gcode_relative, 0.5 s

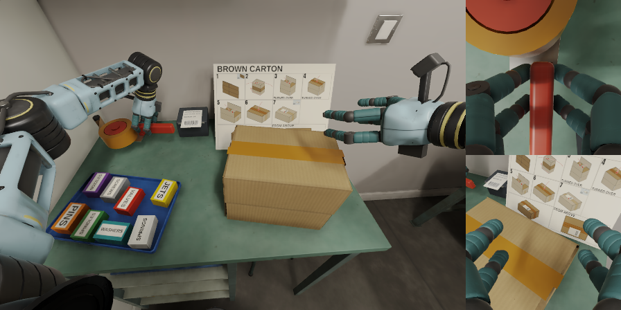R 506 -93 295, 63 62 -47, 70 -71 0, 77, tips 18 -47 131, 19 47 131, -19 46 131, -19 -47 131. L 552 493 94, -7 31 -95, 97 26 1, 15, tips 19 14 131, 19 -16 131, -19 -17 131, -19 14 130. Base. Head 18 46. Camera 131 27 514, 66 22 -72, 31 -95 0

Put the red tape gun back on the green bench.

T1 G91 G1 X0.0 Y0.0 Z0.0 A0.0 B0.0 C0.0 S77.8
T2 G91 G1 X0.3 Y0.1 Z-40.6 A0.0 B0.0 C0.0 S0.2
